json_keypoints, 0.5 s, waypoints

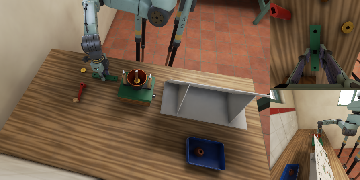R 516 -264 29, 0 0 -100, -100 2 0, 28. Base. Camera 932 11 725, -45 -11 -89, -19 98 -2
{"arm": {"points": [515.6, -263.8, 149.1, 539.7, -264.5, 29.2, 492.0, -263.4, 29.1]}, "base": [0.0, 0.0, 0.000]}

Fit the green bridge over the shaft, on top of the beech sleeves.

{"arm": {"points": [529.7, -217.9, 298.0, 550.4, -218.6, 178.1, 509.7, -217.7, 178.0]}, "base": [-0.1, 0.0, 0.000]}
